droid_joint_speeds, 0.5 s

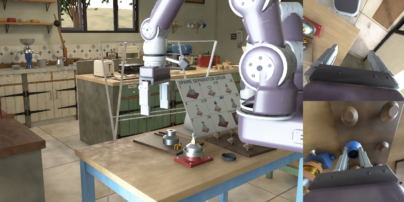R joints 49 33 49 84 2 14 -32, 287 -449 890, 0 1 -100, 33 94 1, 33. L joints -4 14 10 120 0 36 4, 381 163 1111, 0 0 -100, 0 100 0, 94. Torso joints 825. Base. Camera -114 940 1315, 54 -82 -20, -84 -55 -1

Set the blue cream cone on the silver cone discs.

[-0.04, -0.28, -0.04, 0.20, -0.02, 0.13, 0.06, 0.76, 0.00, 0.00, 0.00, 0.00, 0.00, 0.00, 0.00, 0.00, 0.000, 0.000, 0.000, 0.000]
